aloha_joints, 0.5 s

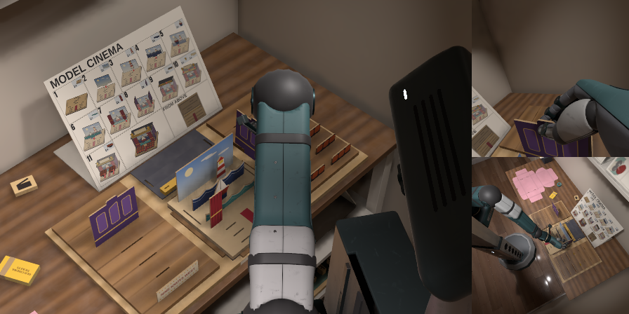R joints 104 58 99 -40 62, -66 -679 193, 38 -69 -61, -85 -52 6, 0, tips 16 40 124, 21 54 125, 4 54 126. Torso joints 782. Base. Camera 228 509 1380, -14 -67 -73, -98 20 0
[1.808, 1.011, 1.721, -0.690, 1.082, 0.00, 0.016, 0.040, 0.124, 0.021, 0.054, 0.125, 0.004, 0.054, 0.126, 0.782, 0.000, 0.000, 0.000]

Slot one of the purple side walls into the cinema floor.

[1.800, 1.095, 1.700, -0.753, 1.078, 0.00, 0.015, 0.049, 0.121, 0.020, 0.048, 0.122, 0.004, 0.050, 0.124, 0.782, 0.000, 0.000, 0.000]
